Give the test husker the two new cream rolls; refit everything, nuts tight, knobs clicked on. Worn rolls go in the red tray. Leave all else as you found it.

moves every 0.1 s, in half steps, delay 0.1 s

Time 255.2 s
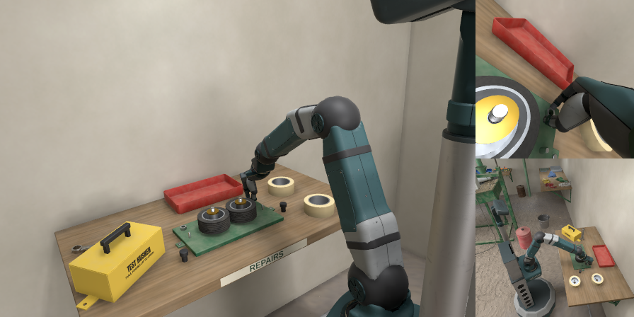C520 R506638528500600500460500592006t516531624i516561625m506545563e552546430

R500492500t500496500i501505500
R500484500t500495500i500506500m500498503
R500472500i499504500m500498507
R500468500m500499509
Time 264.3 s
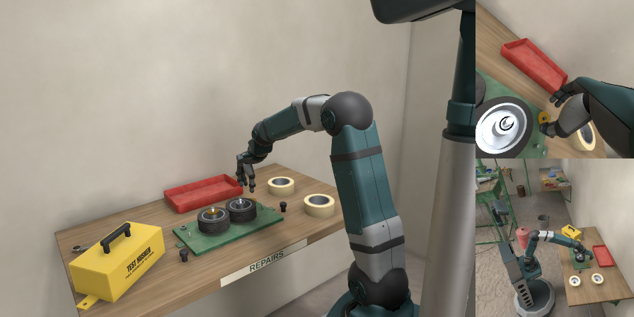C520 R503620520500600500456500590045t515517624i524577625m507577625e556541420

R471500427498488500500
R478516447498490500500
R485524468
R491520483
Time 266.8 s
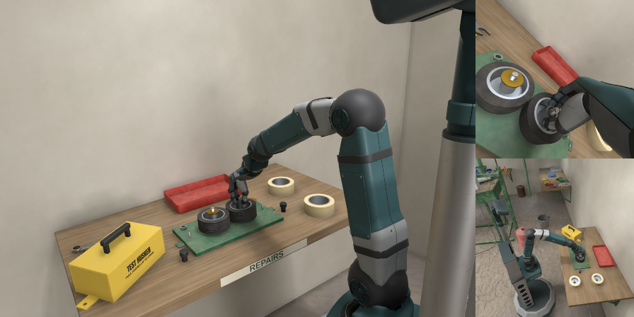C520 R497627504500600500448500585023t516527624i524565625m507566625e557539412

R500498500i499494499m499492498
R500490500
R500478500t500512497
R500462500
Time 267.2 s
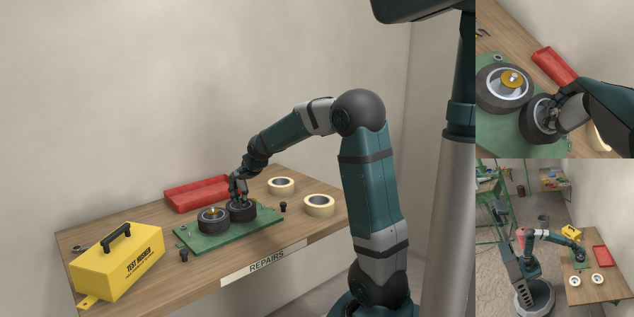C520 R497626504500600500448500585022t516528624i524565626m506566626e558539412

R500448500
R500438500t500514497i499493498m500492497
R500438500t501516496m500491497
R500460500t501518495i499492497m500490496
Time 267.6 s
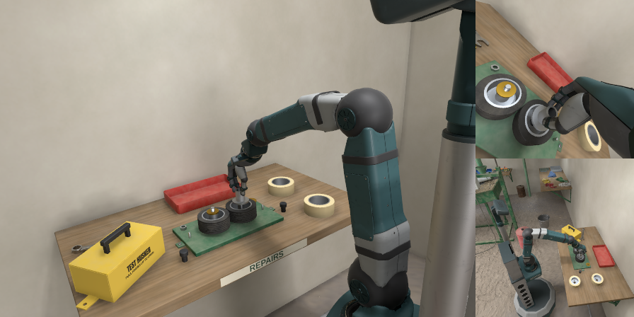C520 R497614504500600500448500585022t515528624i523565625m506566626e559539409

Rt501519494
hold
Ri499492498
R502498500
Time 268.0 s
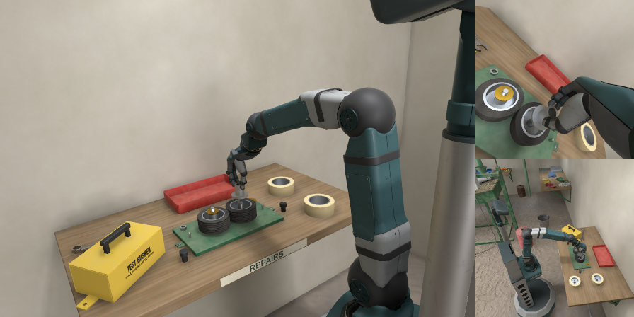C520 R497611504500600500448500585022t515528624i524565625m506566626e560539408

R512486500500502500500
R528474498500506500500
R548472497500510500500
R564478497500514500500
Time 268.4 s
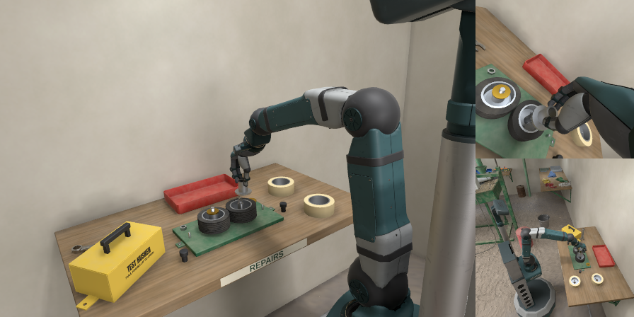C520 R501608504500600500450500587022t515528624i524565625m506566626e561538406

R568496498500514500500
R564518499500514500500
R557544500498512498500
R546564499500510498500t501516495i499493498
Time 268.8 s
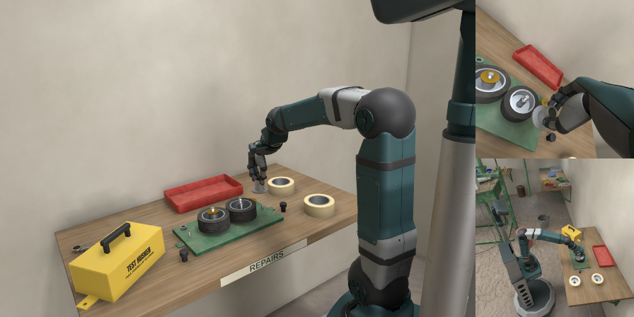C520 R515609503499600500460500592022t515528624i524565625m506566626e565538400

R532578499t500512496i499495498m500492497
R520578499500504500500t501513496i499494498
R510566501i499495499
R506548501
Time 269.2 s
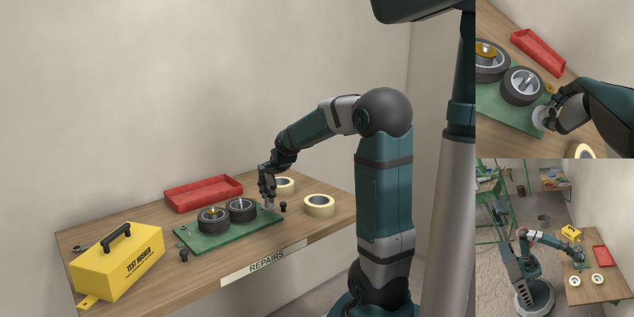C520 R520625503500600500464500593022t515528624i524565625m507566626e565538402

R502530500
R502518500
R500508500
hold
